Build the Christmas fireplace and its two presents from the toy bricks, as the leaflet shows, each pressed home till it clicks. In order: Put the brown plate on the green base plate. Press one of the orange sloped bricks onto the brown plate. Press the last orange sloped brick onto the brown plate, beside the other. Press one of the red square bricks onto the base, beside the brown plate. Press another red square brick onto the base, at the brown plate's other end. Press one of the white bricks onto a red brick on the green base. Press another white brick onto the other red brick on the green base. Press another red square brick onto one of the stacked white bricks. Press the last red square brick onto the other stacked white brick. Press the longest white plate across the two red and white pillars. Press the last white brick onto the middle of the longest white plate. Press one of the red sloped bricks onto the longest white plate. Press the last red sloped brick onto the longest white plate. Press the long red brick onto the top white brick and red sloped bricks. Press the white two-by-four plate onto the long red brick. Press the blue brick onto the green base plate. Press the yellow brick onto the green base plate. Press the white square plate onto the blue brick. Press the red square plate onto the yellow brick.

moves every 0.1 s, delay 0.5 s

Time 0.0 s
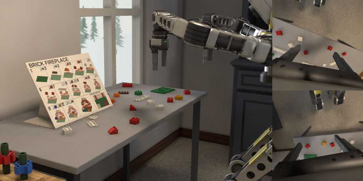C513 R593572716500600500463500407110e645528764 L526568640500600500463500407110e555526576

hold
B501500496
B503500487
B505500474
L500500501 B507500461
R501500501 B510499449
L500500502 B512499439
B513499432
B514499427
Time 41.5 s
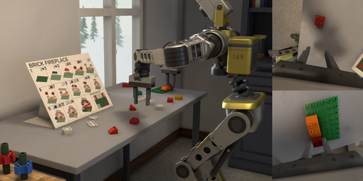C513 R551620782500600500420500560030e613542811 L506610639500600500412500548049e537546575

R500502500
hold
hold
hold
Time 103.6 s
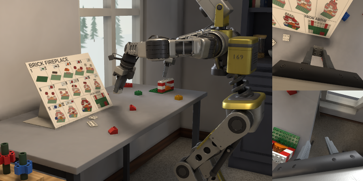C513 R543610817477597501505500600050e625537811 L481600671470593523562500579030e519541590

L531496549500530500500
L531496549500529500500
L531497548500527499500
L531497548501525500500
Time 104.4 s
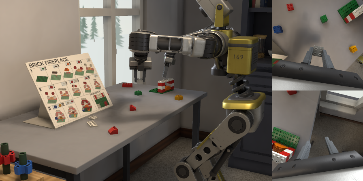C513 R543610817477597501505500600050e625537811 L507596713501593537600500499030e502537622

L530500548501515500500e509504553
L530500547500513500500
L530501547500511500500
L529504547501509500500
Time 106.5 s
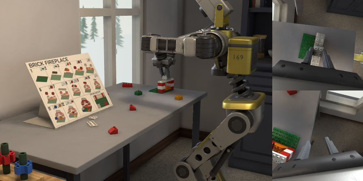C513 R543610817477597501505500600050e625537811 L543604772523593530580500440030e516546685

L500502500
L500501500
hold
hold
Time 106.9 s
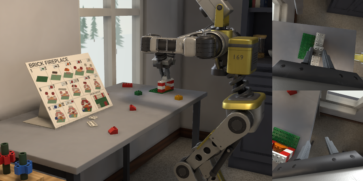C513 R543610817477597501505500600050e625537811 L543605772523593530580500440030e516547685

L500501500500499501520
hold
L500501500500500500500
hold
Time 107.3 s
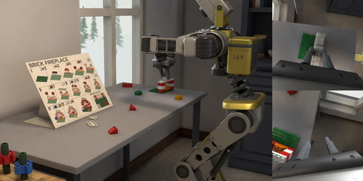C513 R543610817477597501505500600050e625537811 L543605772523593530580500440030e516547685

L499493500
L496480499
L490472490
L482472474
L477479460
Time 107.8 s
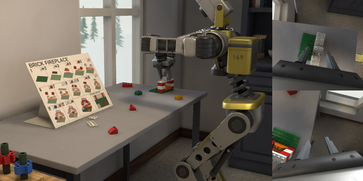C513 R543610817477597501505500600050e625537811 L543605772522593530580500440050e516547685

L475489452
L476497449500498500500
L477502448500495500500e481496445
L477504448500492499500e486495445
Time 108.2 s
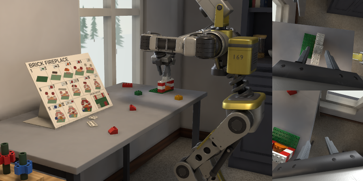C513 R543610817477597501505500600050e625537811 L540597769522593530580500440050e512541680

L477505447500489499500e491498444
Re498498500 L478505447500486499500
L478506448500484499500
L477506448501481499500
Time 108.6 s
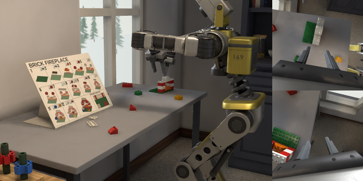C513 R543610817477597501505500600050e625537811 L530593749521593531581501442050e502539658

L477508448501478499500
L477506448501474500500
L477506448502470500500
L477506447503466500500
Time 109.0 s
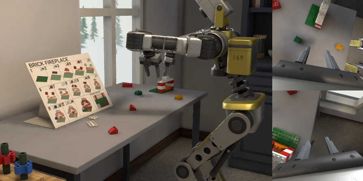C513 R543610817477597501505500600050e625536811 L521594726516592536590500457050e500538632

L476507446503463500500
L476506446503461501500
L476506445502459501500
L477506444501458501500
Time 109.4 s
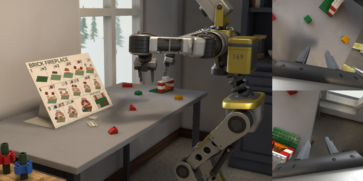C513 R543610817477597501505500600050e625536811 L511597704503591541600500491050e508541606

L477506443501459501500
L478506442501461501500
L479506442501463501500
L480506442500465501500e529503485
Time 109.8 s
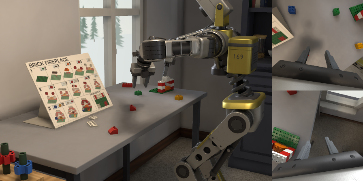C513 R543610817477597501505500600050e625536811 L501600680479589541590500545050e524544585

L481506442499467500500e528505487
Re499498500 L482506442500470500500e526505489
L483506442500473500500
L484507442499477501500
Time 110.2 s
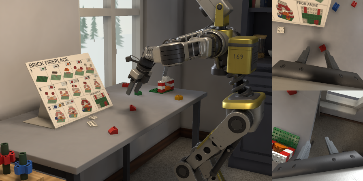C513 R543610817477597501505500600050e625536811 L492602656458588524549500587050e539545573

L485508443499480501500
L486507443500483501500
L488508443500485500500e521503495
L491509447500488500500
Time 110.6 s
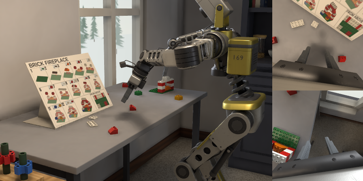C513 R543610817477597501505500600050e625536811 L485605631451587503505499600050e551546568

L494511454499491501500
L497511465499494501500
L500511477500496500500
L502509489500498500500
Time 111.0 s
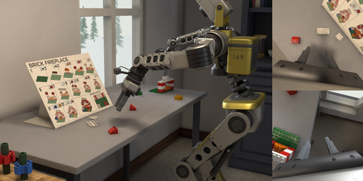C513 R543610817477597501505500600050e625536811 L479608606452587488476500597050e560546566

hold
L501501500
L500500500
hold
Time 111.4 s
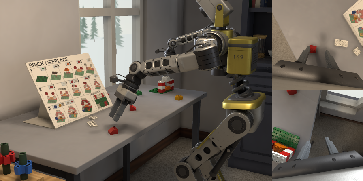C513 R543610817477597501505500600050e625536811 L477613588453587482464500593050e564546565

L500504500
L500512499
L500518499
L500518500
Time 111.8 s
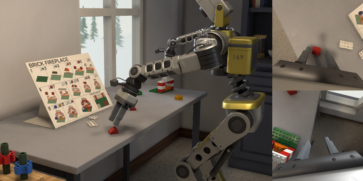C513 R543610817477597501505500600050e625536811 L478614586453587482463500593050e565546565

L500513500
L500508500
L500504500
hold
hold
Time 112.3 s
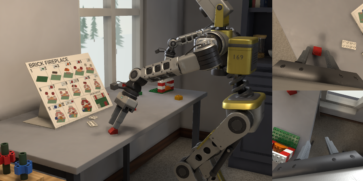C513 R543610817477597501505500600050e625536811 L478620586454587482463500593050e563546566

hold
L500500500500499500460
L500500500500499500460
L500500501500500500461
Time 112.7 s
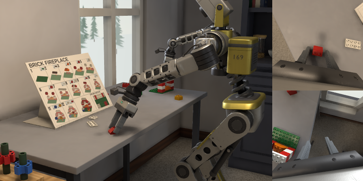C513 R543610817477597501505500600050e625536811 L478623586453587482463500593050e562546566

hold
L499494503500501500500e502503500
L496483507500502500500e502504500
L497477519500504500500
L502479536500507500500
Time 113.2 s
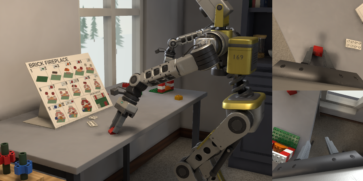C513 R543610817477597501505500600050e625536811 L478623586454587481463500593030e562546566

L508484550500511500500
L512488555500513500500
L515490555500516500500
L516491556500519500500e486503504
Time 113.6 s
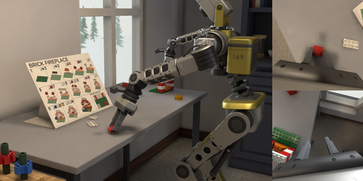C513 R543610817477597501505500600050e625536811 L477618588453587482465500594030e562547566

L518493556500522500500
L518493556501525500500
L519493556501529499500
L520493557500532499500
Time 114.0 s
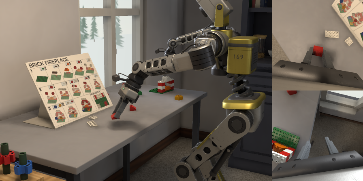C513 R543610817477597501505500600050e625536811 L480612609451586490481500598030e557546567

L522493557500535500500
L523494557501537500500
L523493557501539500500
L523493556500541500500
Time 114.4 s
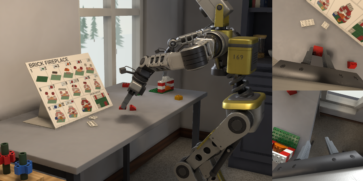C513 R543610817477597501505500600050e625536811 L487608633450586507515500599030e550546569

L524493555500541500500
Re500501500 L525493555500540500500e461495530
L526493554500539500500e459494537
L525493553500538500500e461493543
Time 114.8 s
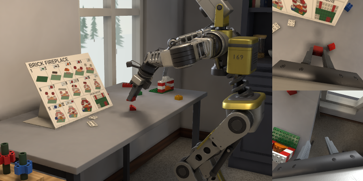C513 R543610817477597501505500600050e625536811 L496606658461587531562500578030e538546574

Re500501500 L525493552501535499500e463493548
L525492552501532500500
L525493551500528500500
L524493551500525500500
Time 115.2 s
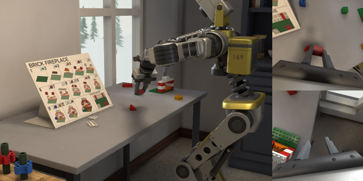C513 R543610817477597501505500600050e625536811 L506603682485587547596500530030e521544587

L524493551501522500500
L524494551501518500500e488496561
L523494551500515500500
L522494551500513500500
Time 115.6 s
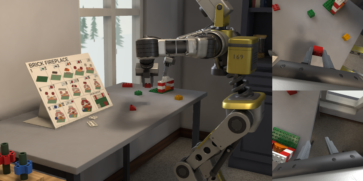C513 R543610817477597501505500600050e625537811 L517600704510587549598500480030e506542609

L522494551501510500500
L522496551501507500500
L522496552
L522498552
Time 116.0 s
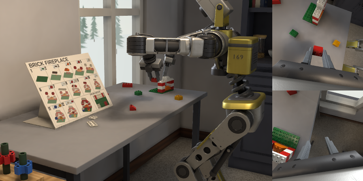C513 R543610817477597501505500600050e625537811 L527597726524587543587500451030e500541635

L521499552501500501500
L520502552
L518507547
L515514539
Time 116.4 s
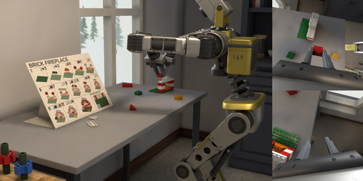C513 R543610817477597501505500600050e625537811 L536595748531587539580499440030e503542660

L510517526
L504518512
L499514503
L498508500
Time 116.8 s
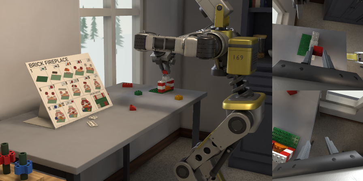C513 R543610817477597501505500600050e625537811 L545595770531587539579500439030e512543681

hold
hold
hold
L498500497
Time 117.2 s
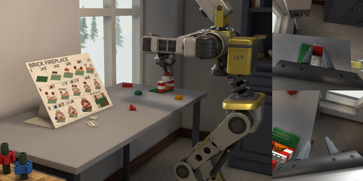C513 R543610817477597501505500600050e625537811 L549602780530587540579500439030e517548687

L497500496
L497501497
L499502499499500499500
L501503500
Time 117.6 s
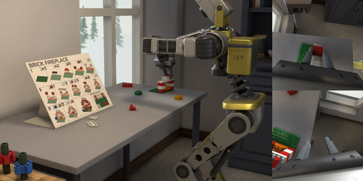C513 R543610817477597501505500600050e625537811 L548603780530587540580500440030e517548687

L501503500500500500500
L500504500
L499505500
L500508500
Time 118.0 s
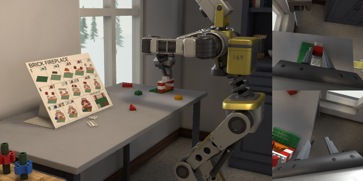C513 R543610817477597501505500600050e625537811 L547603778530587540580500440030e516548686

L500511500
L500508500
L500505500
L500504500
